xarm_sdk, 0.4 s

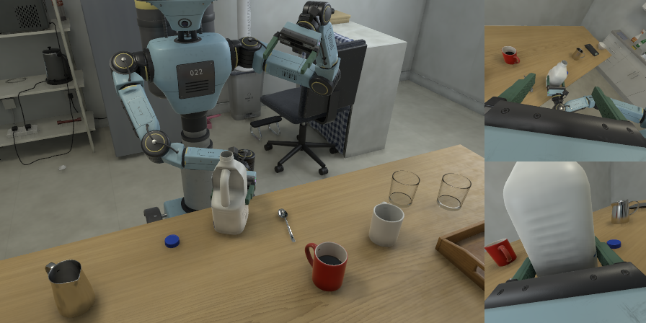R 587 -46 89, 84 -54 4, -54 -84 -2, 91. L 457 178 424, 48 -74 -48, -74 -63 22, 110. Camera 1426 -319 784, -79 29 -54, 36 93 -2
right.set_servo_cartesian([586.6, -45.8, 89.0, -23.1, -87.3, 170.3])
right.set_gripper_position(705)
left.set_servo_cartesian([456.7, 177.9, 424.2, 154.9, -58.2, -28.0])
left.set_gripper_position(850)

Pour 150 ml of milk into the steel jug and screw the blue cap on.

right.set_servo_cartesian([584.1, -44.1, 88.9, -13.6, -85.7, 160.8])
right.set_gripper_position(633)
left.set_servo_cartesian([456.0, 177.9, 424.4, 154.9, -58.2, -28.0])
